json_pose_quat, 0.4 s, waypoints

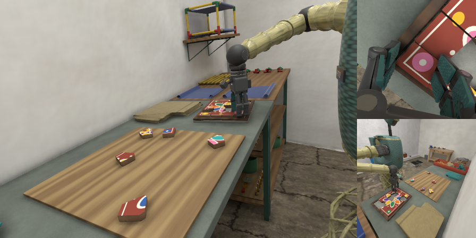R 474 -361 47, 0 -1 -100, 44 -90 1, 61. Base. Camera 328 579 344, 41 -86 -31, -91 -38 -13
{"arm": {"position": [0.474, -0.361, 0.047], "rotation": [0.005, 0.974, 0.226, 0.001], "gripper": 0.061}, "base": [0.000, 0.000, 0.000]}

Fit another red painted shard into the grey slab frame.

{"arm": {"position": [0.474, -0.360, 0.046], "rotation": [0.005, 0.975, 0.221, 0.001], "gripper": 0.071}}
